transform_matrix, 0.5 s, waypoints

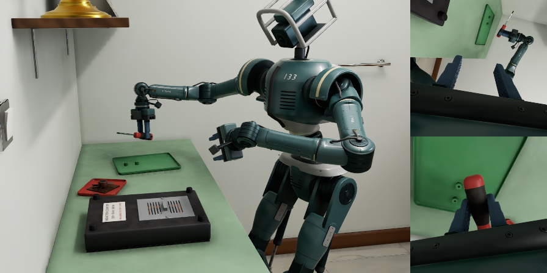R 399 -593 146, 3 13 -99, -37 92 11, 29. L 412 42 242, -1 -91 -42, -1 -42 91, 56. Base. Camera 1178 1298 659, -49 -84 -25, -86 50 -1
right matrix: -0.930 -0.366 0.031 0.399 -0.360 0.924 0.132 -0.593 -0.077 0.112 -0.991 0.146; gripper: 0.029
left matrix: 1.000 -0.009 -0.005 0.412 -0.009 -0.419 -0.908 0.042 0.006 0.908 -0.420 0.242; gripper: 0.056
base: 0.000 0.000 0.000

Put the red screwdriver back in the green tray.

right matrix: -0.968 0.139 -0.207 0.324 0.130 0.990 0.058 -0.665 0.213 0.029 -0.977 0.155; gripper: 0.000
left matrix: 1.000 -0.010 -0.004 0.412 -0.008 -0.419 -0.908 0.042 0.007 0.908 -0.419 0.242
